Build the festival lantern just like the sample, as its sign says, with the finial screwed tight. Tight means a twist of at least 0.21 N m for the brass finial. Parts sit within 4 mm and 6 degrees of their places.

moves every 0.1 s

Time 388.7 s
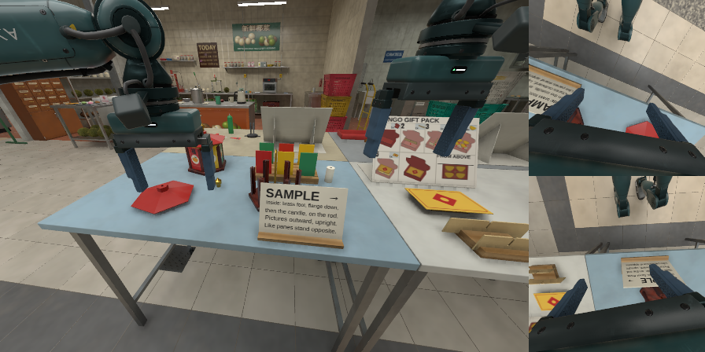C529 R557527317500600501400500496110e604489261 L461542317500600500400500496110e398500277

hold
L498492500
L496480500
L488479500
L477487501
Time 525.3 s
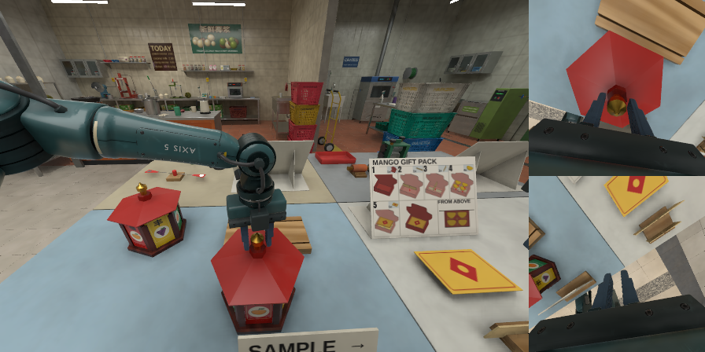C529 R602556292500600500594500466016e616498218 L496582318501600500595499531039e425511298

L500500500500445501500
L500499500500445501500
L500499501500445500500
L500500501500449500461
L500500500500468500500
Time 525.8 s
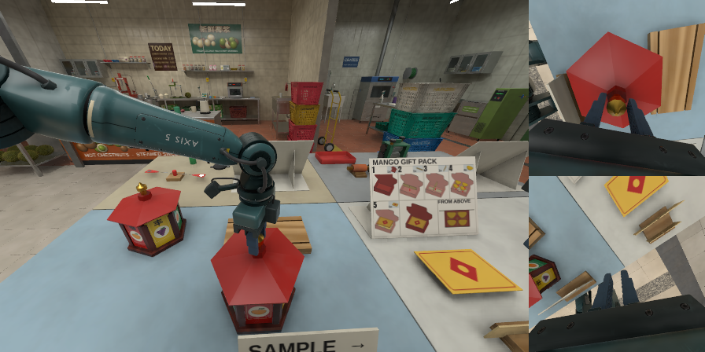C529 R602555292500600500594500466016e616498218 L496582319501600500533500594038e429502294

L500500500500489500500
L500500500
L500500500500504500500
L500502500500523500500
L500504500500544500500
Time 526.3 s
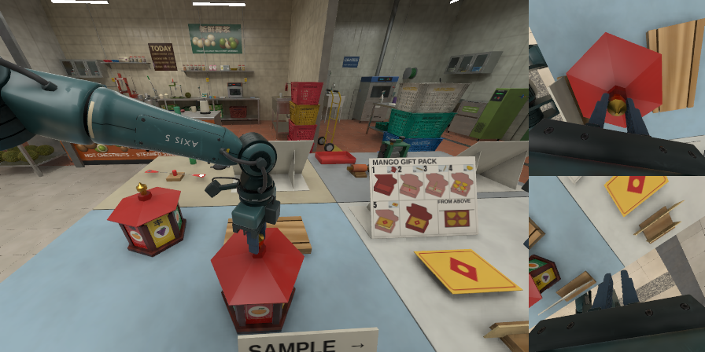C529 R602556292500600500594500466016e616498218 L496582319501600500546500589029e429503294

L500504500500553500500
L500505500500555500500
L500505500500556500500
L500505500499555500500
L500505500499556500500e496513505
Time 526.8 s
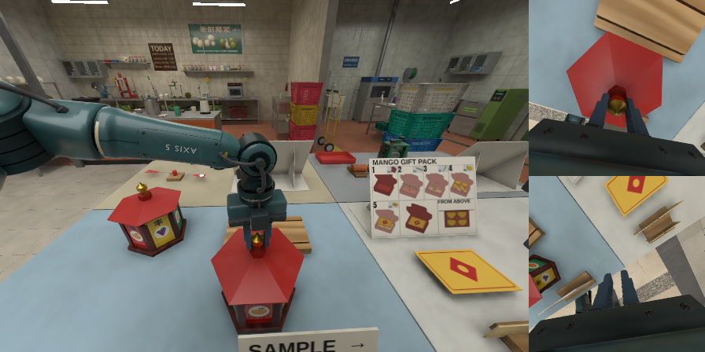C529 R602556292500600500594500466016e616498219 L496582319500600500600500507029e425511298

L500505500499555500500
L500505500499555500500
L500505500499556500500
L500505500499556500500
L500505500499555500500
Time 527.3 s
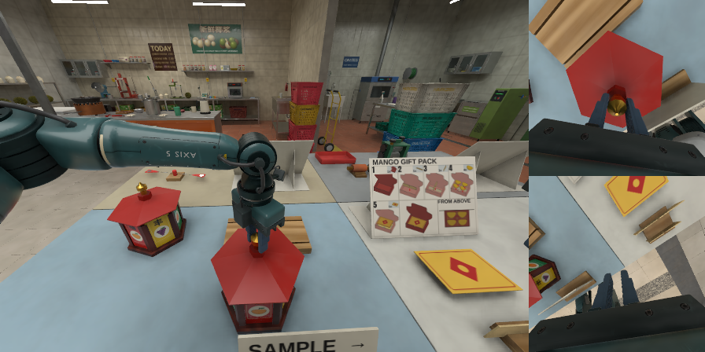C529 R602555292500600500594500466016e616498219 L496582319500600500557500418029e424517301

L500505500499556500500e499511504
L500505500499555500500e500509503
L500505500499555501500
L500505500499556501500
L500505500499556500500
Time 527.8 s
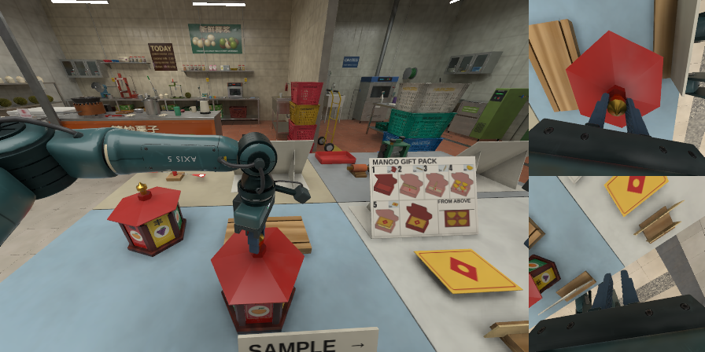C529 R602555292500600500594500466016e616498219 L496582319500600501459500409029e423522302

L500505500499556500500
L500505500499555500500
L500505500499553501500e500507502
L500505500499544501500
L500505500499536501500
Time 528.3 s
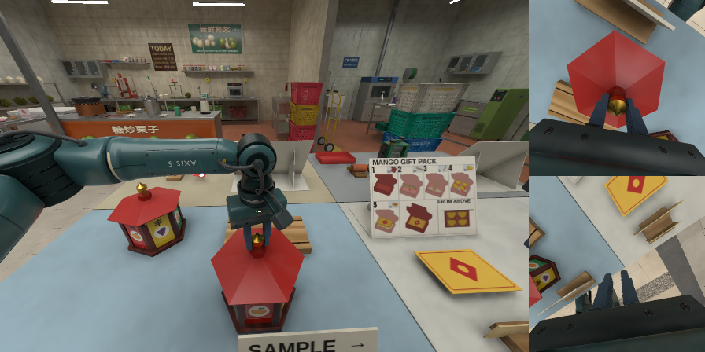C529 R602555292500600500594500466016e616498219 L496582319500600501403500477029e422526303

L500505500499531500500
L500505500499530500500
L500505500500531500500
L500505500500531501500
L500504500500531501500
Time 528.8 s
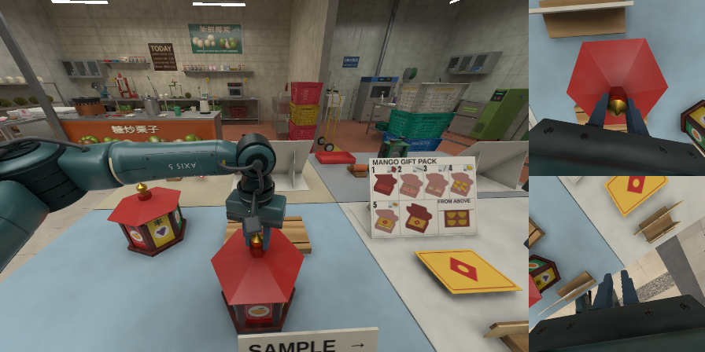C529 R602555292500600500594500466016e616498219 L496582319500600501405500530030e422529304

L500504500500529500500
L499504499499519500500
hold
L499503500500503501500
hold
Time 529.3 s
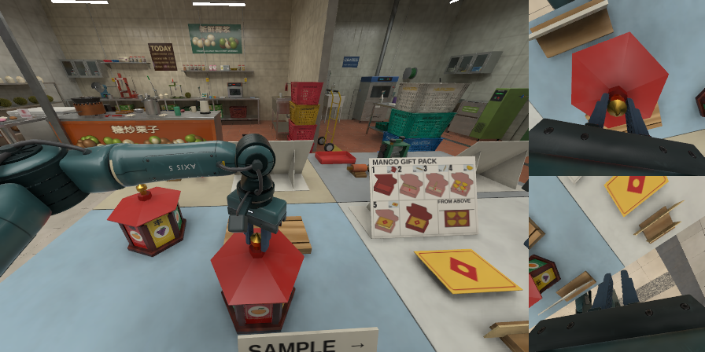C529 R602555292500600500594500466016e616498218 L496582319501600501413500550029e422530304

hold
L499503500500501500517
hold
hold
hold
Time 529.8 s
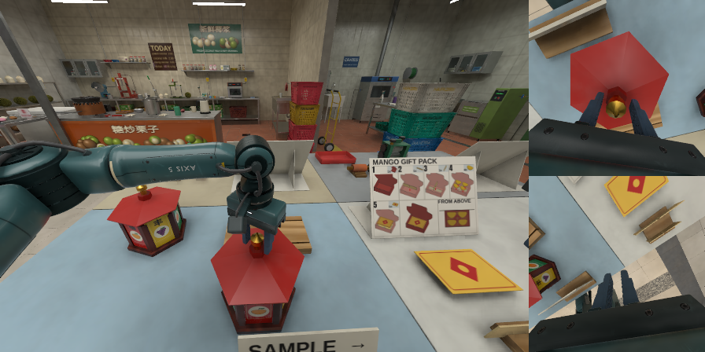C529 R602555292500600500594500466016e616498218 L496583319501600501414500550046e422530304

hold
hold
L500487500
L499473499e501484497
L494461499500496500500e497478494
L486456499500490500500e491477491
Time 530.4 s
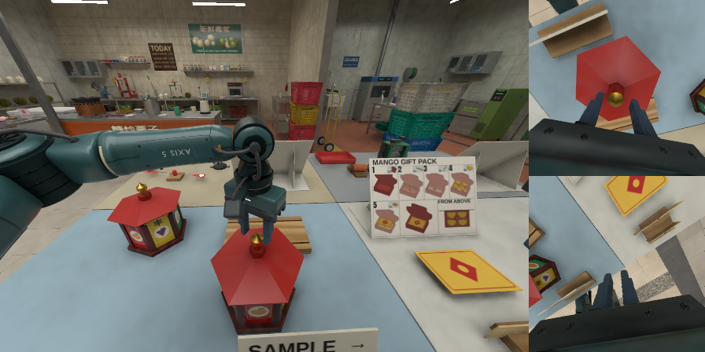C529 R602556292500600500594500466016e616498218 L495573318501600501413500548046e421525302

L473460499499481500500e481479487
L464466498499474500500
L466475498499476500500
L475484498499482501500
L488492499500491501500
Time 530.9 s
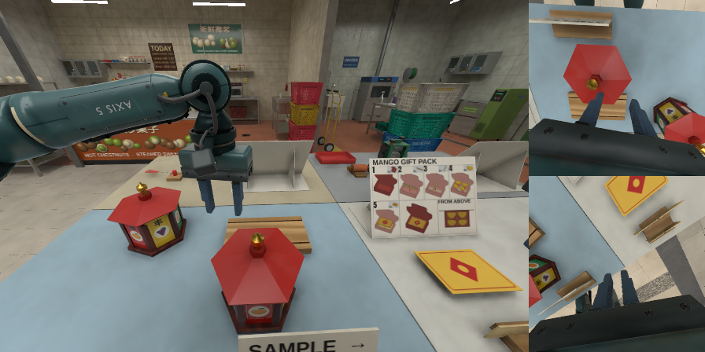C529 R602555292500600500594500466016e616498218 L480556318500600500401500512046e409517295

L496498500500497500500
hold
L500500500
hold
hold
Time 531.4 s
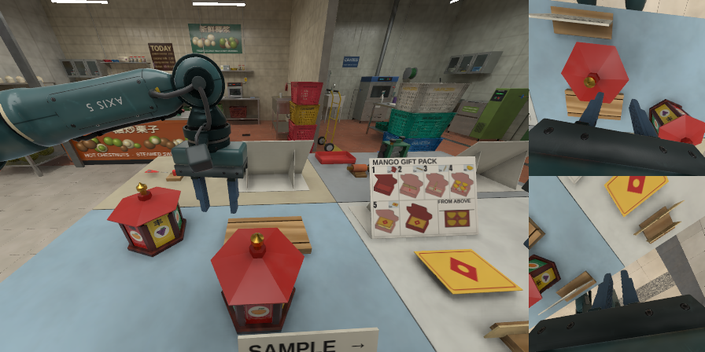C529 R602555292500600500594500466016e616498218 L478555318501600500400501510046e408517294

hold
hold
hold
hold
hold
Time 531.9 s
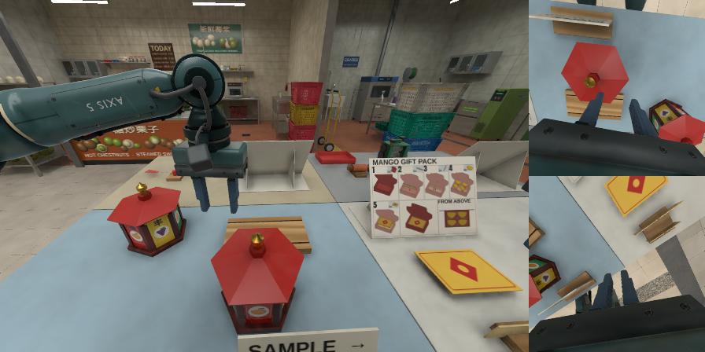C529 R602555292500600500594500466016e616498218 L479555318500600500400500510046e408517294

hold
hold
hold
hold
hold
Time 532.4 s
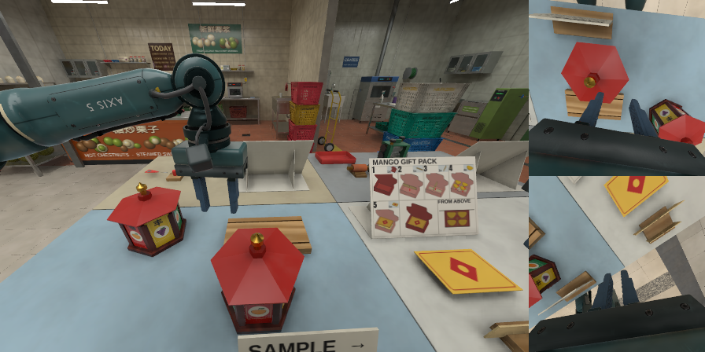C529 R602555292500600500594500466016e616498218 L479555318500600500400500510046e408517294

done
